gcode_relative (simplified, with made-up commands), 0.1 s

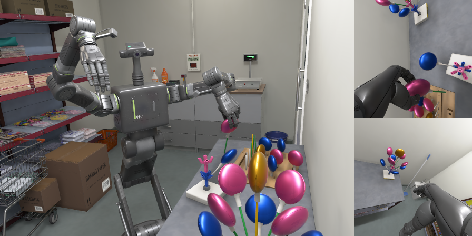R 518 -323 1409, -1 0 -100, 100 0 -1, 96, tips 15 -12 123, 21 106 124, 4 106 125, -13 107 122, -28 104 102. L 515 224 1169, -29 41 -86, -93 7 35, 32, tips 15 -25 124, 22 -72 126, 5 -73 126, -10 -40 66, -21 -39 60. Base. Camera 1467 -534 1547, -85 44 -28, 47 88 -6

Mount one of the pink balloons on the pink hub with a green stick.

T2 G91 G1 X9.7 Y-20.3 Z7.8 A-0.5 B1.5 C-3.5 S17.3
